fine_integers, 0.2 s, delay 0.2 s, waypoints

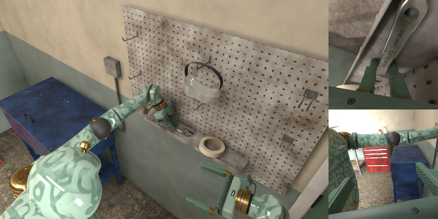R 369 -161 1305, -18 98 -9, 98 19 12, 110. L 671 155 1124, 16 -52 -84, 96 28 1, 21. Camera -2 -331 1939, 59 48 -65, 63 -78 0
36917,-16084,130517,-10674,-14416,-11185,11000,67109,15483,112402,15828,21068,-4633,2137

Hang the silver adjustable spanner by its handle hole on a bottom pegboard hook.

36914,-16081,130517,-10674,-14416,-11188,11000,67047,15459,113227,15832,21068,-4613,0
